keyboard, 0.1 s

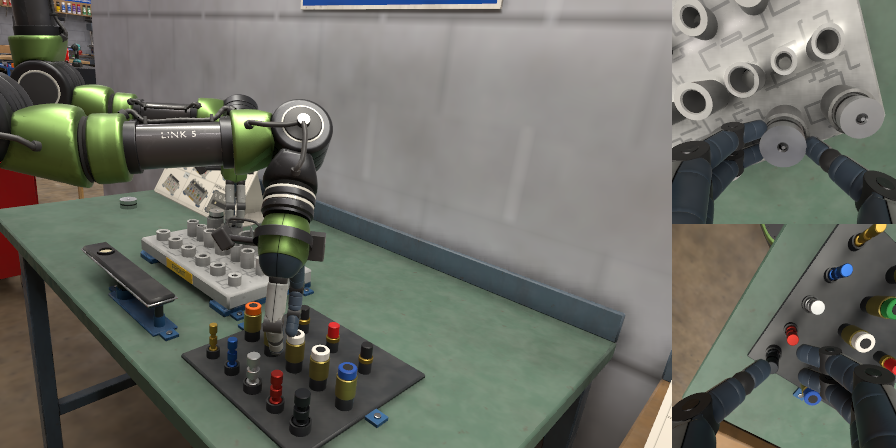R -41 319 520, 0 100 0, 7 0 100, 23, tips 0 -20 145, 12 19 146, -12 19 146. L -201 355 1039, -1 100 -4, -29 3 96, 31, tips 0 25 144, 12 -23 147, -12 -23 146. Base. Camera 440, 3 32 95, 100 -9 0

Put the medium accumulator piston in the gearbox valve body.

L> x1 thumb 0 13 3 index 0 -10 3 middle 0 -9 2
